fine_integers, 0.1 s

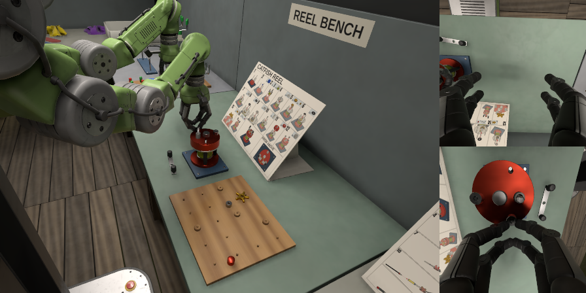R 467 206 129, 0 1 -100, -100 -1 0, 7, tips 16 -12 145, 18 11 145, -18 5 145, -18 -5 145. L 446 402 203, 0 0 -100, -1 100 0, 108, tips 18 62 147, 18 -62 146, -18 -62 147, -18 62 147. Base. Camera 191 -528 588, 38 73 -57, 90 -42 6
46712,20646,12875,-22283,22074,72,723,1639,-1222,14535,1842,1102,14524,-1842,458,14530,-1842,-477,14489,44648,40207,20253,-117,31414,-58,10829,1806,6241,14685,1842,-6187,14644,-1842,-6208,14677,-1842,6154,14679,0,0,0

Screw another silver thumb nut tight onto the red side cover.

46860,20160,12868,-22273,22115,-20,0,1832,1264,13122,1742,-2304,12322,-1842,-2959,12019,-1842,2822,12093,44616,40119,20296,-117,31414,-40,10827,1866,6266,14647,1842,-6176,14721,-1842,-6167,14710,-1842,6224,14666,-4,-9,-4
